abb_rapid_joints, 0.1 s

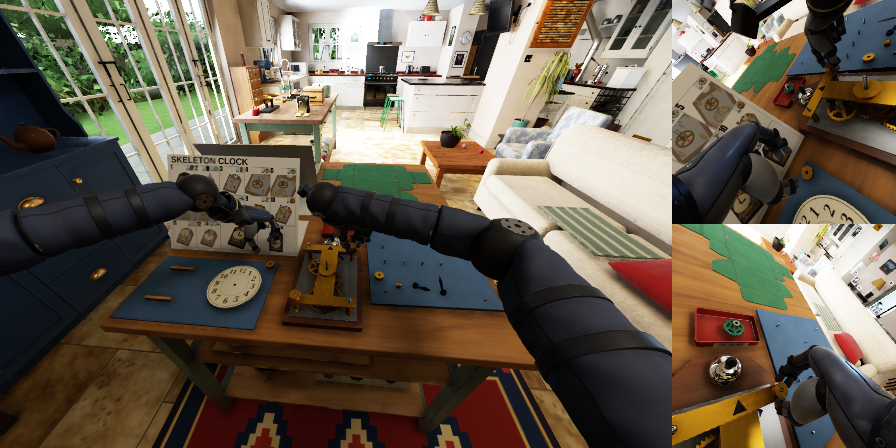R joints 89 4 -89 75 54 -105 110, 611 -9 83, 1 0 -100, 71 -70 1, 19, tips 9 29 124, 24 63 125, 6 63 125, -10 43 56, -22 41 51. L joints 101 57 -103 101 88 -50 12, 581 229 99, -1 1 -100, -84 54 1, 32, tips 15 -23 124, 24 -70 125, 6 -71 125, -10 -40 66, -21 -39 59. Torso joints 575. Base. Camera 137 6 508, 80 5 -60, 6 -100 0
T_ROB_R: MoveAbsJ [88.8,4.5,-89.1,74.6,53.7,-104.9,109.7], vmax, fine, tool0;
T_ROB_R: g_MoveTo 18.7;
T_ROB_R: Set_thumb [9.2,29.4,123.6];
T_ROB_R: Set_index [23.8,62.8,125.3];
T_ROB_R: Set_middle [5.8,63.4,124.9];
T_ROB_R: Set_ring [-10.1,43.1,55.7];
T_ROB_R: Set_little [-21.8,41.4,51.3];
T_ROB_L: MoveAbsJ [101.5,57.2,-102.8,100.5,88.3,-50.1,12.3], vmax, fine, tool0;
T_ROB_L: g_MoveTo 32.0;
T_ROB_L: Set_thumb [15.2,-23.3,124.3];
T_ROB_L: Set_index [24.1,-70.1,124.9];
T_ROB_L: Set_middle [6.3,-70.5,124.7];
T_ROB_L: Set_ring [-9.5,-40.1,65.6];
T_ROB_L: Set_little [-21.4,-39.2,59.3];
Set_torso [574.8];
Set_base [0.0,0.0,0.0];

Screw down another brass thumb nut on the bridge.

T_ROB_R: MoveAbsJ [89.2,4.2,-88.7,74.2,54.1,-105.5,109.2], vmax, fine, tool0;
T_ROB_R: g_MoveTo 26.0;
T_ROB_R: Set_thumb [10.8,25.4,123.6];
T_ROB_R: Set_index [23.8,67.8,125.3];
T_ROB_R: Set_middle [5.8,67.9,124.9];
T_ROB_R: Set_ring [-10.1,42.7,56.6];
T_ROB_R: Set_little [-21.3,41.1,51.6];
T_ROB_L: MoveAbsJ [102.7,55.8,-107.4,105.4,71.7,-51.7,41.2], vmax, fine, tool0;
T_ROB_L: Set_thumb [15.3,-23.1,124.2];
T_ROB_L: Set_index [24.1,-70.2,124.8];
T_ROB_L: Set_middle [6.3,-70.7,124.6];
T_ROB_L: Set_ring [-9.6,-40.2,65.7];
T_ROB_L: Set_little [-21.3,-39.3,59.5];
